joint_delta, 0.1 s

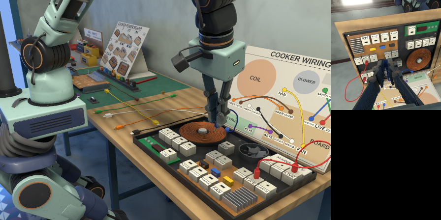R joints 59 36 -24 77 31 78 -94, 259 -504 991, 25 15 -95, -12 98 13, 11. Torso joints 303. Base. Camera -195 -942 1257, 53 76 -38, 82 -58 0

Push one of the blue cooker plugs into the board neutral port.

R535507530536578435457489 B500500500
